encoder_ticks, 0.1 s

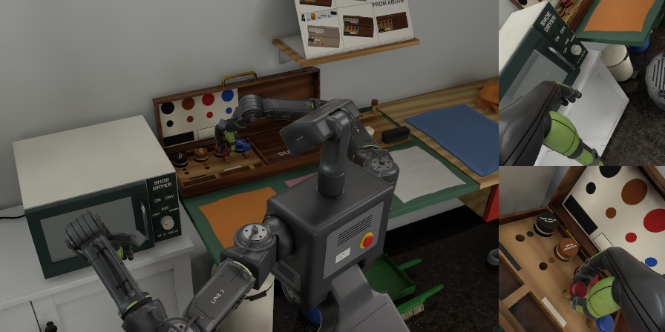R joints 94 30 -79 97 -117 84 -119, 555 -81 78, 0 0 -100, 100 8 0, 18, tips 14 28 125, 24 60 126, 6 61 126, -10 43 56, -22 42 51. L joints 89 115 -62 110 124 -93 -42, 236 473 122, -7 6 -100, -70 71 9, 96, tips 15 12 123, 21 -106 124, 4 -106 125, -13 -107 122, -28 -104 102. Torso joints 278. Base. Camera -673 814 1056, 64 -52 -57, -63 -78 0
3119,2393,1145,3146,714,3004,689,18,14,28,125,24,60,126,6,61,126,-10,43,56,-22,42,51,3062,3351,1344,3298,3454,993,1570,96,15,12,123,21,-106,124,4,-106,125,-13,-107,122,-28,-104,102,278,0,0,2048

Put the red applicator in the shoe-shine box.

3119,2392,1145,3146,714,3005,689,29,14,21,124,24,69,126,6,70,126,-10,43,57,-21,42,51,3062,3351,1344,3298,3455,993,1570,96,15,12,123,21,-106,124,4,-106,125,-13,-107,122,-28,-104,102,278,0,0,2048
